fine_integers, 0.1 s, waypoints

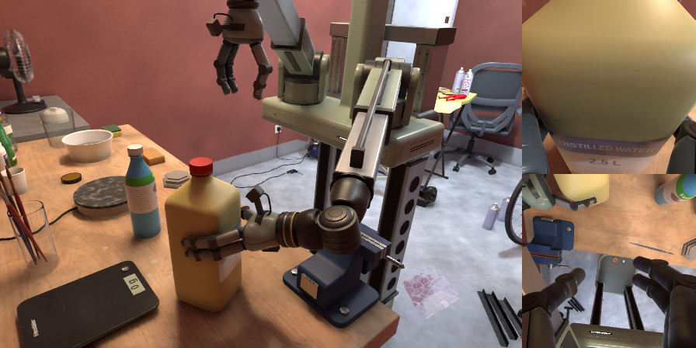R 569 181 380, 0 0 -100, 21 -98 0, 56, tips 0 -37 146, 12 36 147, -12 36 147. L 718 278 154, 48 -84 -26, -87 -50 0, 105, tips 0 62 146, 12 -60 147, -12 -60 147. Camera 982 761 529, -56 -71 -43, -79 62 1
56922,18133,38046,-31227,-3347,-56,5572,0,-3692,14563,1152,3605,14666,-1151,3574,14694,71812,27776,15377,18157,-10538,13927,10495,0,6245,14588,1152,-5963,14708,-1151,-5956,14709

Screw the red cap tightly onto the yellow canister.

56874,18109,38071,-31226,-3347,-58,5643,0,-3690,14557,1152,3594,14674,-1152,3563,14701,71824,27785,15060,18120,-10668,13901,9082,0,3800,14749,1152,-3820,14814,-1152,-3857,14817
